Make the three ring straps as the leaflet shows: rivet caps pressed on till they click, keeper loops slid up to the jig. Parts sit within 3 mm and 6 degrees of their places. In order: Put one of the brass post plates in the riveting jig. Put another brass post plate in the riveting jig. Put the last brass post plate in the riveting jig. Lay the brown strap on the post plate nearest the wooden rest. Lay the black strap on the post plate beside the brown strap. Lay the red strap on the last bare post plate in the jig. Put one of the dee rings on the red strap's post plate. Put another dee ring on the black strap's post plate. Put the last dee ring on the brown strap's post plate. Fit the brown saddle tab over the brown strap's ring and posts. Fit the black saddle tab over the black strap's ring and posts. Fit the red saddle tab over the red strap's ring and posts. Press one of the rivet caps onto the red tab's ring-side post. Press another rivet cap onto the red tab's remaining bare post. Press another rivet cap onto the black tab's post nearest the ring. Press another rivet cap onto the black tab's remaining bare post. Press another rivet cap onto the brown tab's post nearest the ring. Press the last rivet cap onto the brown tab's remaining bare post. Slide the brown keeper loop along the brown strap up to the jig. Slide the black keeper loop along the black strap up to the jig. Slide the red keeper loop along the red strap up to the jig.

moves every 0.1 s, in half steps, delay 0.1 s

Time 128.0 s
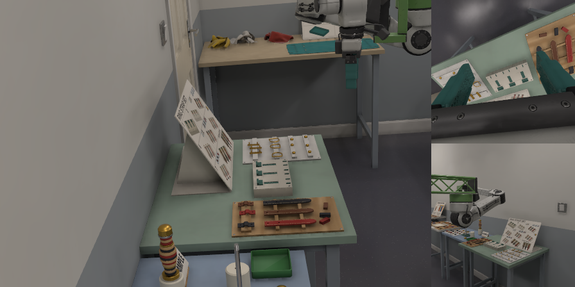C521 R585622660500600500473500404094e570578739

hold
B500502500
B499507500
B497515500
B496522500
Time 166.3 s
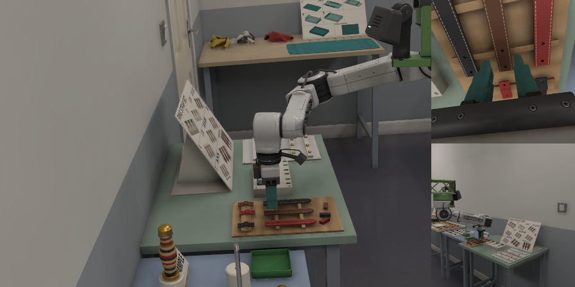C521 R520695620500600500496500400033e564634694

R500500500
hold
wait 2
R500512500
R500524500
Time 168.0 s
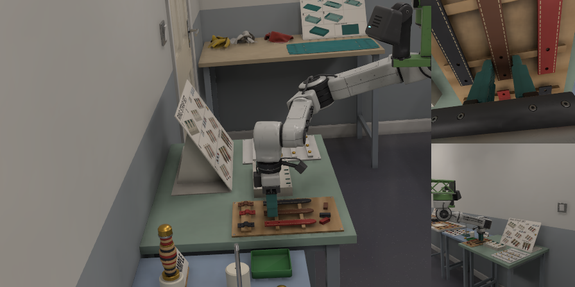C521 R520700620500600500496500400025e565637693

hold
R501492502
R501480502
R502464516
R502450540e505474541
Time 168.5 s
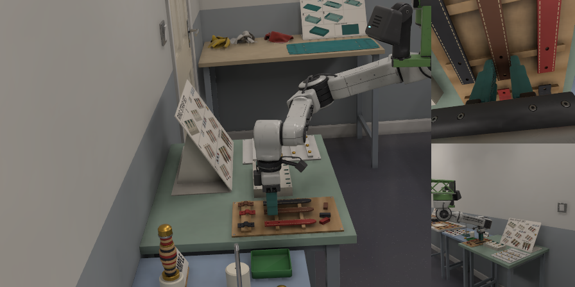C521 R520698620500600500496500400024e565637694

R505452571e513474562
R505466595e527482582
R506484610e539490590
R507494614e544494587
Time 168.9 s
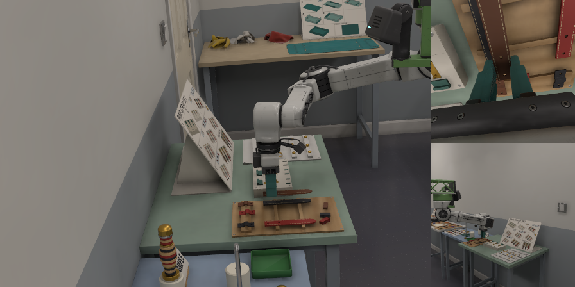C521 R521690633499600500496500400024e568632706

R507500609
R506504597
R505510575
R503516548
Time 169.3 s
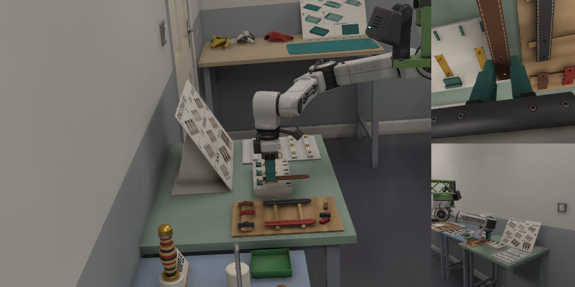C521 R523689656500600500496500400024e578632722

R501514522
R500508507
hold
hold
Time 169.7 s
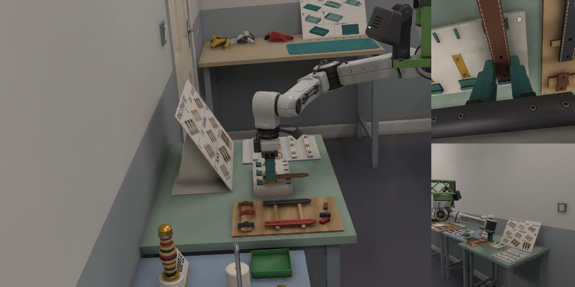C521 R523692662500600500496500400024e581634726

hold
R500504500
R500512500
R500514500
R500514500
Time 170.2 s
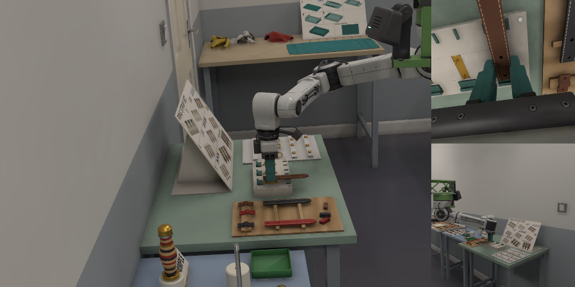C521 R523693662500600500496500400024e581635726

R500512500
R500512500e500500500
hold
hold
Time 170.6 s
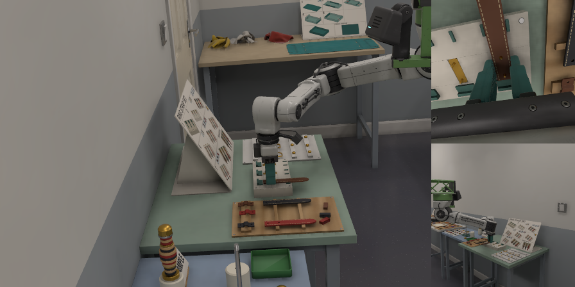C521 R523696662500600500496500400024e582636725

R502500499500500500510
R502500499500500500509
hold
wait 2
R500500500
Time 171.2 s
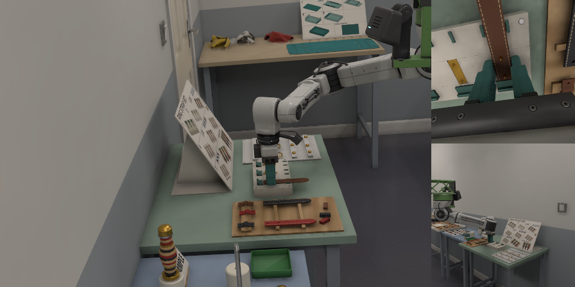C521 R523696662500600500496500400031e581635725

hold
hold
R500484500
R499470496
R498462474
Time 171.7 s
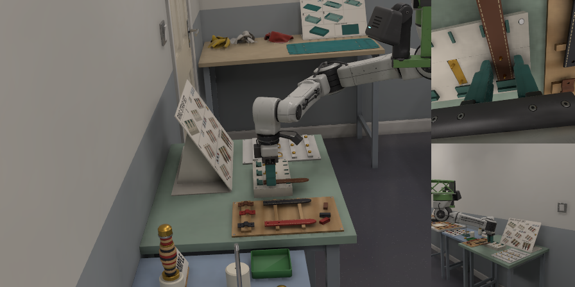C521 R523696662500600500496500400033e581635726

R497466448
R495476419e459486448
R494492403e453490433
R495512405
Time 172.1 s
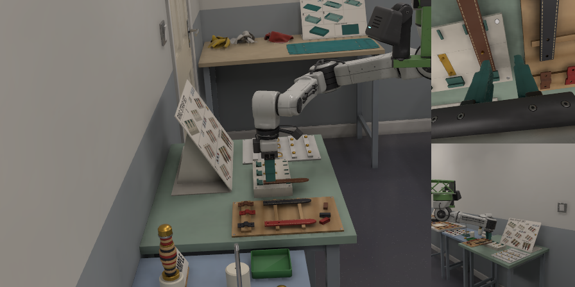C521 R522689652500600500496500400033e576632720

R495526422
R496530451
R499526478
R501516494
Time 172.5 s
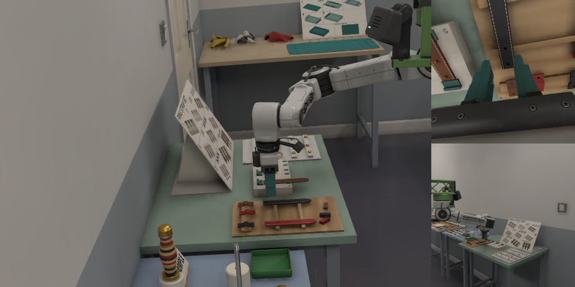C521 R521693636500600500496500400033e569634707

hold
hold
hold
R500512500
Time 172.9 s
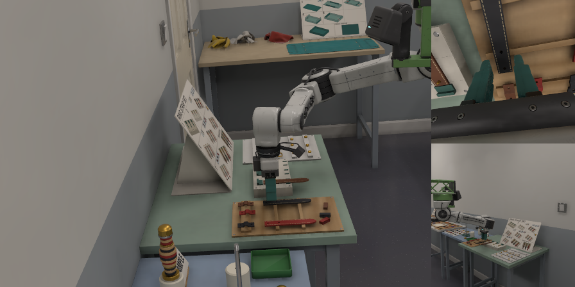C521 R521695635500600500496500400033e569635706

R500524500
R500526500
R500518500
R500510500
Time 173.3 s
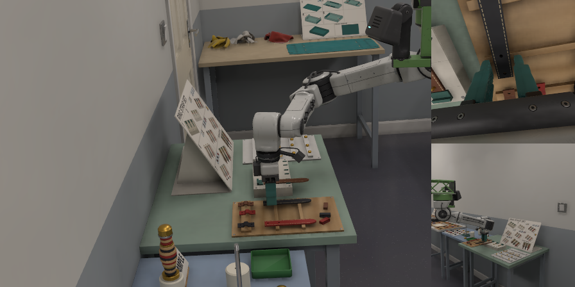C521 R521699635500600500496500400033e570638706

hold
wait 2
R500500500500500500488
hold
hold
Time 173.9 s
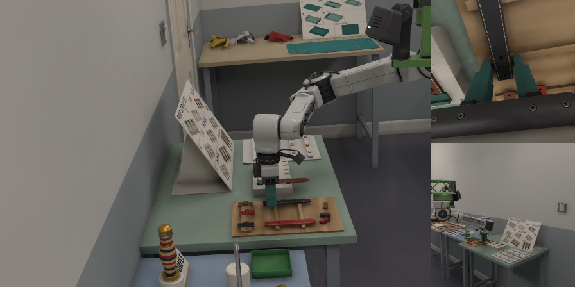C521 R521700635500600500496500400033e570638706

hold
hold
hold
R500492500
R501482502e497488502
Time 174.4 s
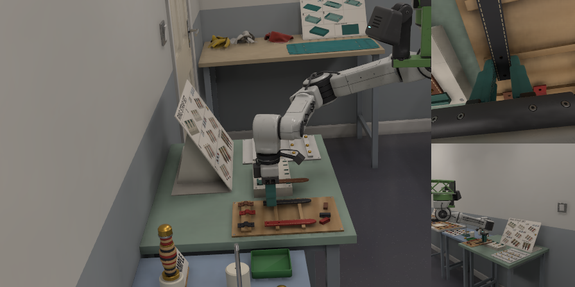C521 R521700635500600500496500400024e570638706

R501468512e499480513
R501456529e504474526
R503454552e515474544
R504462576e526480560
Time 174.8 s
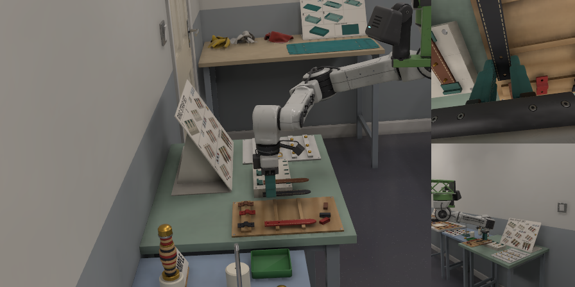C521 R521693639500600500496500400024e570635709

R506478592e538488569
R506490600e544492570
R507494601e544492564
R506498600e550498562
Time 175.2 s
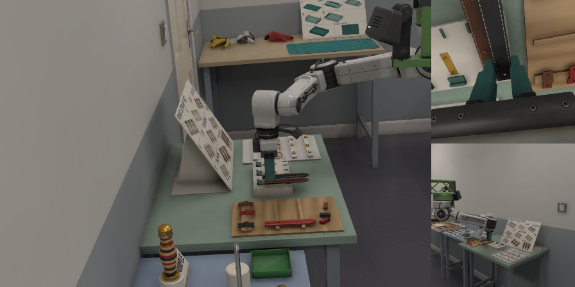C521 R522689658500600500496500400024e578632722

R506502592e546498553
R505508578e541500542
R502510558e527500527
R502514533
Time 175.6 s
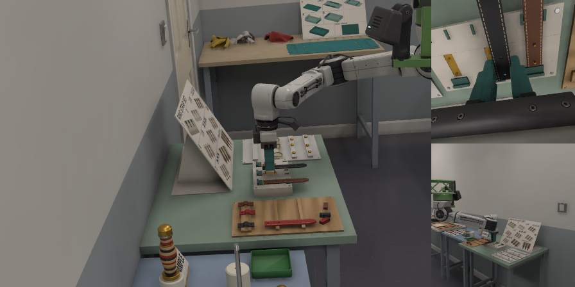C521 R524690676500600500496500400024e587631733

R502512516
R502506506
hold
R500500500
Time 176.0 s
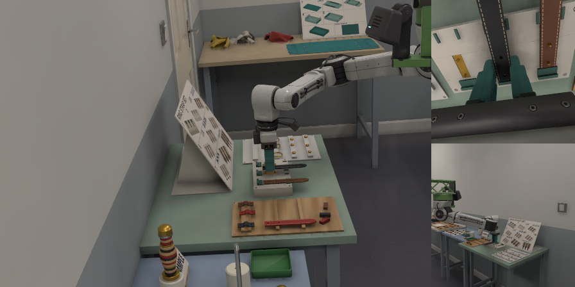C521 R524692680500600500496500400024e590632735

hold
R500500500
R500506500
R500512500
R500514500
R500512500
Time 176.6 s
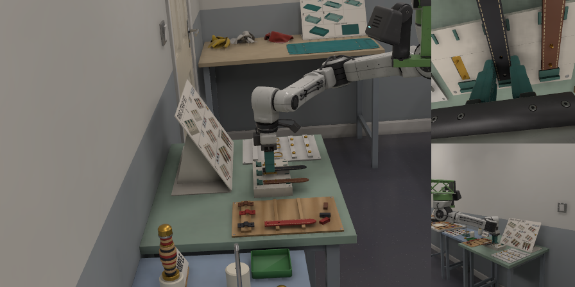C521 R524694680500600500496500400024e590633735

R500512500
R500512500
hold
R502502499
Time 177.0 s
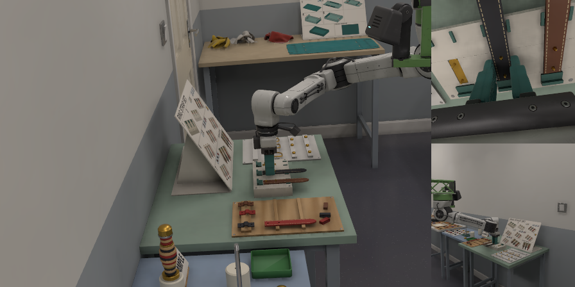C521 R524696680500600500496500400024e590635735

hold
hold
R500500500500500500510
R500500500500500500509
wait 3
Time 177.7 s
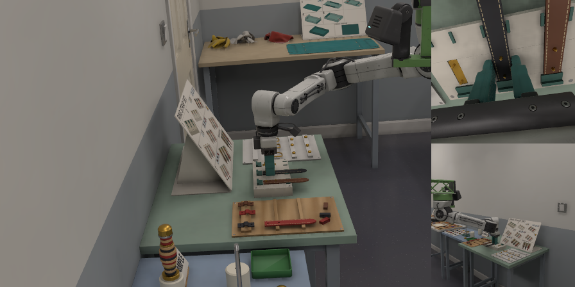C521 R524696680500600500496500400031e590635735

hold
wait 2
R500484500
R501470494
R499464471
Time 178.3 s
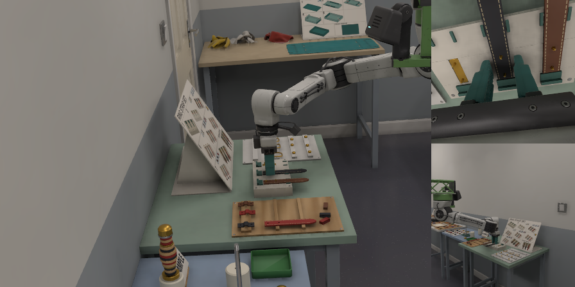C521 R524694680500600500496500400033e590634735

R497468445e470486475
R496476416e455486459
R494486398e447490445
R495494388
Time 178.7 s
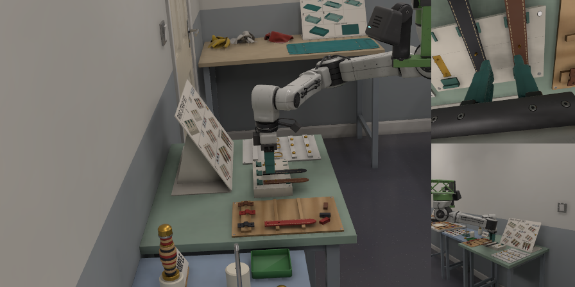C521 R523689666500600500496500400033e584631730

R496498386
R497500388
R496500389e454500420
R495500388e457494417
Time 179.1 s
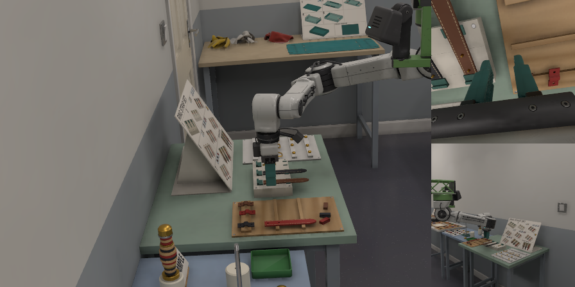C521 R522689643500600500496500400033e573632715

R495500388e460496411
R495504388e466502406
R497508391e472500407
R498516402
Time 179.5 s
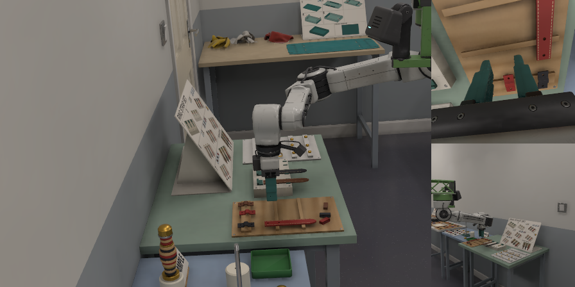C521 R520689619500600500496500400033e564631696

R497522421
R497526448
R498524474
R500516493
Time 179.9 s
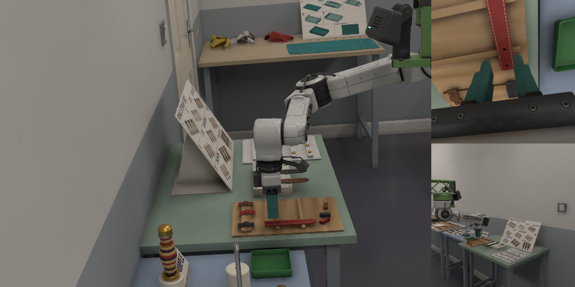C521 R520694605500600500496500400033e561633681

hold
hold
hold
R500510500
R500522500
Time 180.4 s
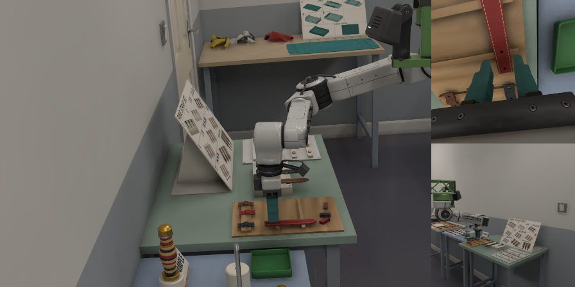C521 R519695604500600500496500400033e561634680

R502526499
R500520500
R500510500
hold
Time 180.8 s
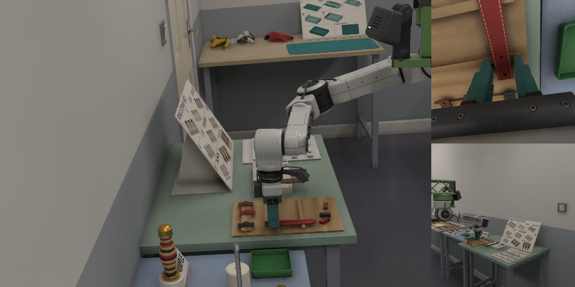C521 R519700604500600500496500400033e562637679

hold
R500498500500500500488
hold
hold
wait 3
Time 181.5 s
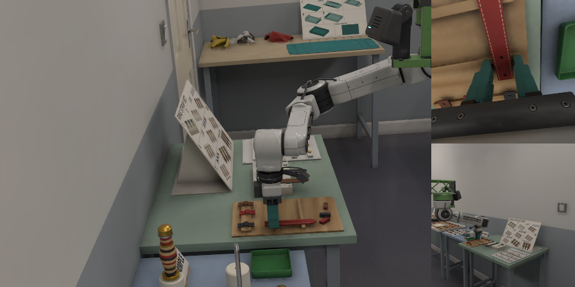C521 R519700604500600500496500400029e562637679

hold
R501486502
R501472509e497482512
R502460536e498474538
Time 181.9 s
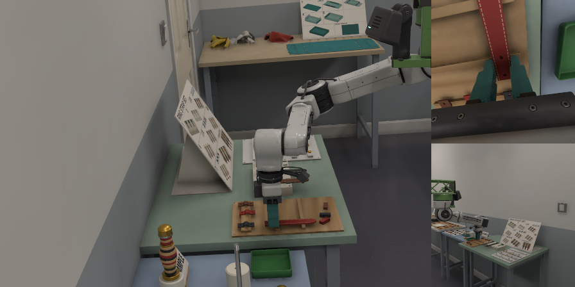C521 R520699604500600500496500400024e562637679

R504456566
R503462592
R505474605
R505486615e532496598
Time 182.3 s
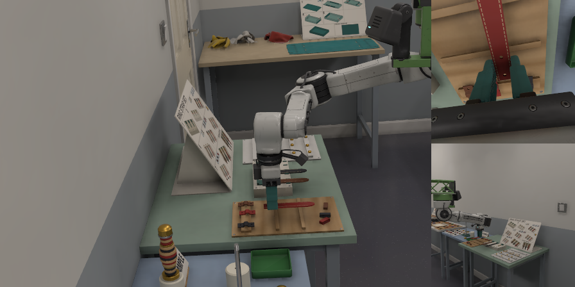C521 R520691617500600500496500400024e563633692

R506492617e538496596
R505496615e542494591
R505498615e545496586
R505498615e549498581
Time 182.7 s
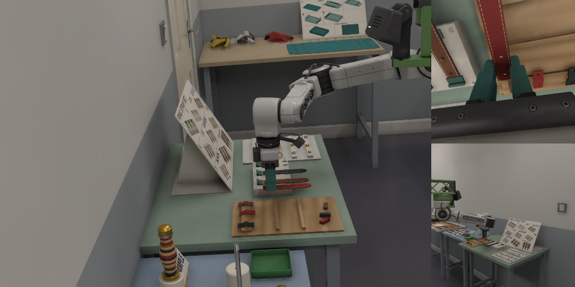C521 R522689641500600500496500400024e571632711

R505498615e554500577
R505500615e555496571
R505500615e557494568
R505498615e558494562
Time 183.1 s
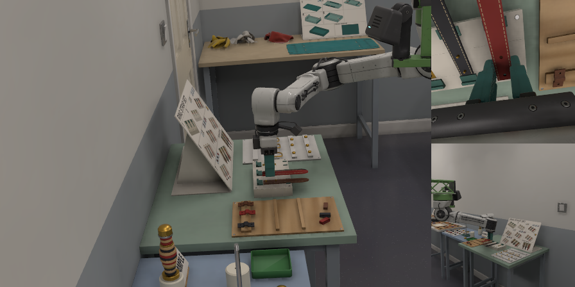C521 R523689665500600500496500400024e582632728

R504500614e556492556
R504504604e551494547
R505506588e543498535
R505512561e532502524
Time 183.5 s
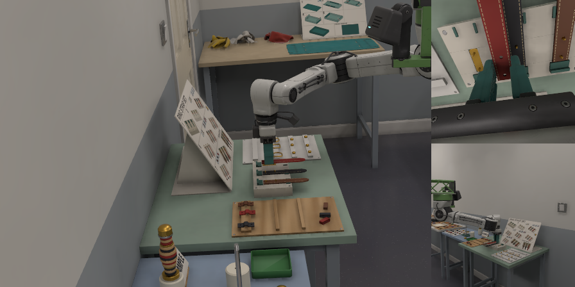C521 R524689688500600500496500400024e594630739

R503516535
R501512514
hold
hold
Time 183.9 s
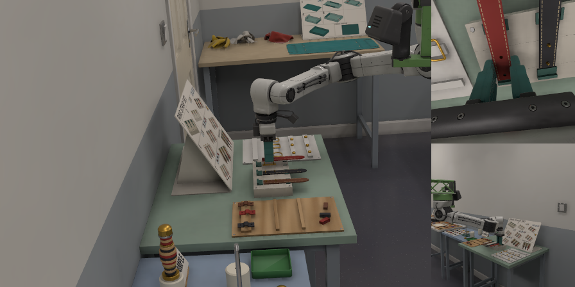C521 R525692697500600500496500400024e598631742

hold
R499504498
R499512498
R500514500
R500514500
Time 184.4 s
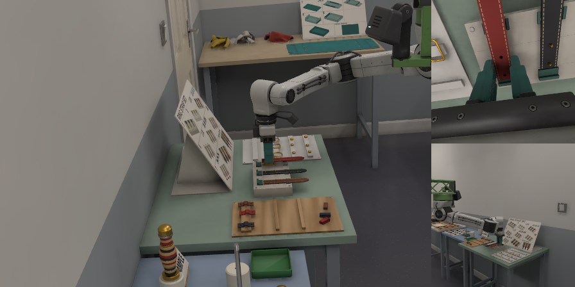C521 R525693697500600500496500400024e598632742

R500512500
R500512500
hold
hold
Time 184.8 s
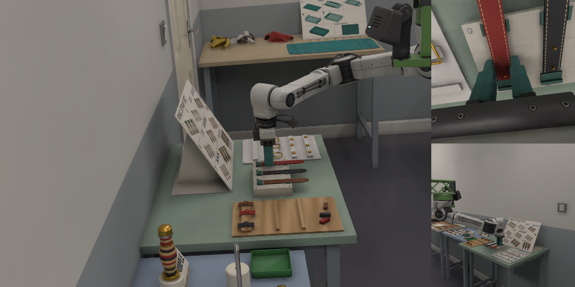C521 R525696697500600500496500400024e598633742

hold
R502500499500500500510
R502500499500500500509
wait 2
R500500500
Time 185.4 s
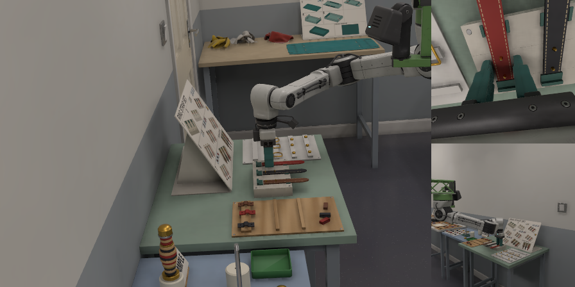C521 R525696697500600500496500400034e598634742

hold
hold
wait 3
R500486500500500500513
R501472504
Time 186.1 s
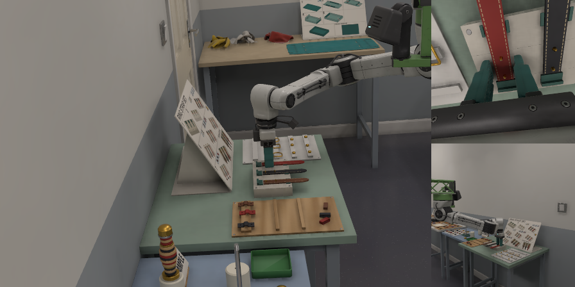C521 R525696697500600500496500400033e598634741

R506464525
R509466550e526474526
R515474578e542476534
R521486596e553486535
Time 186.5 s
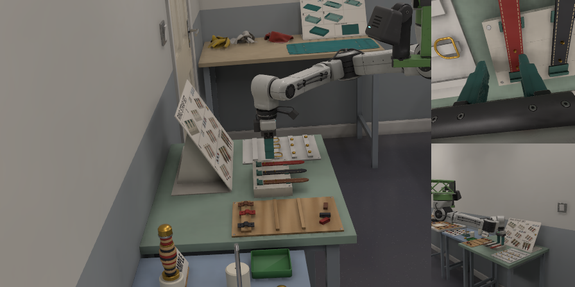C521 R526690704500600500496500400046e601630744

R522494605e556492533
R522498608e550492528
R522504608e550494525
R522508605e547500520
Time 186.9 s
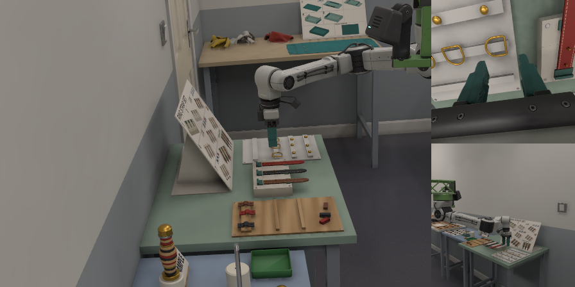C521 R531688726500600500496500400046e612628751

R520516592e538502514
R514524574e526506508
R510528547e515510504
R505524524
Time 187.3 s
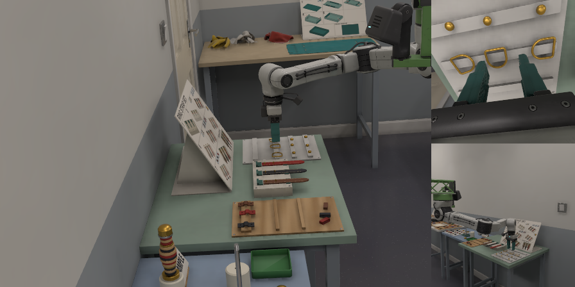C521 R535693744500600500496500400046e620628754

R503514508
hold
hold
hold
R500512500
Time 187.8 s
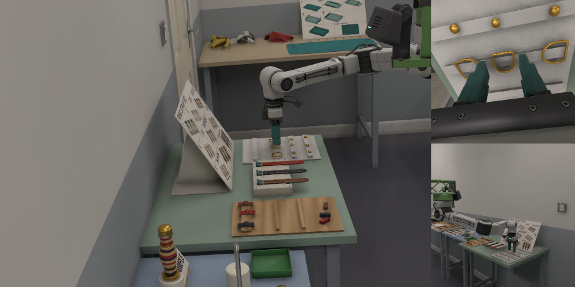C521 R536695746500600500496500400046e621630754

R500524500
R499528498
R500520500
R500510500
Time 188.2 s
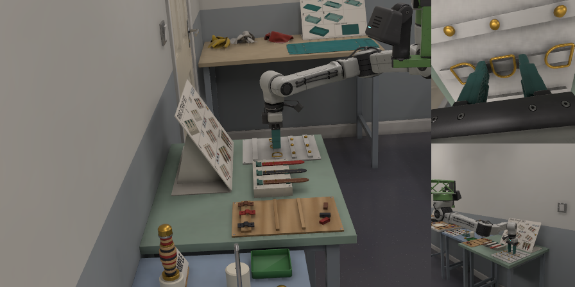C521 R535700746500600500496500400046e621632753

hold
hold
R500500500500500500489
hold
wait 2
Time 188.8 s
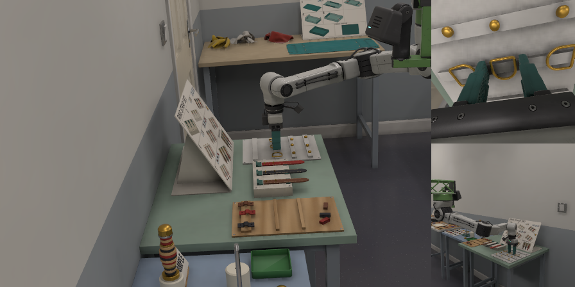C521 R536700746500600500496500400042e621633753

hold
hold
R502494499
R500482497
R498466487
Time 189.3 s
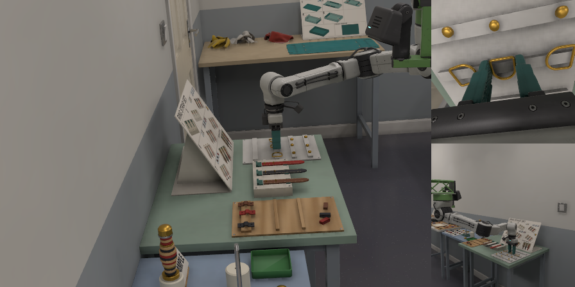C521 R536700745500600500496500400038e621633753

R490452465e488474501
R482454439e475474496
R477464415e462484488
R474480400e453500480
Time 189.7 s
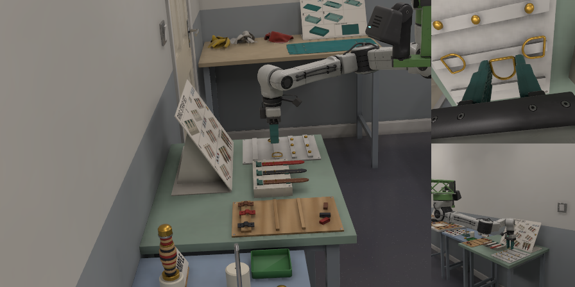C521 R533691736500600500496500400038e618628753

R472490394e451500477
R472496394
R472498397
R474502403
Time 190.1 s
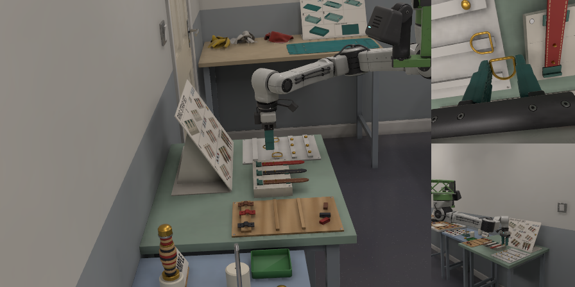C521 R527689715500600500496500400038e608628749

R476506413498500501500e455506469
R483510436
R489514461
R496514481
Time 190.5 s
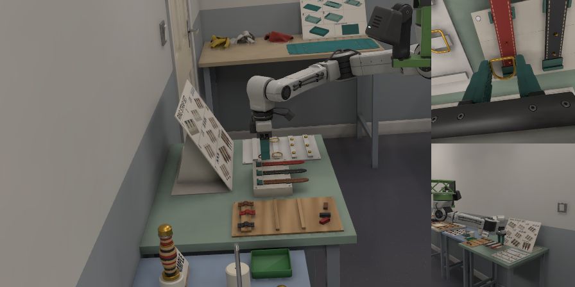C521 R522691699500600500496500400038e597630742

hold
hold
hold
hold
R500506500
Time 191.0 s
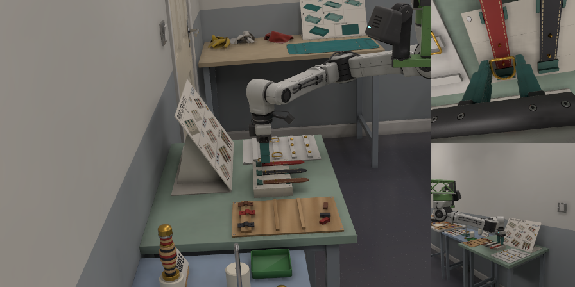C521 R522692697500600500496500400038e596631741

R500514500
R500516500
R500512500
R500506500
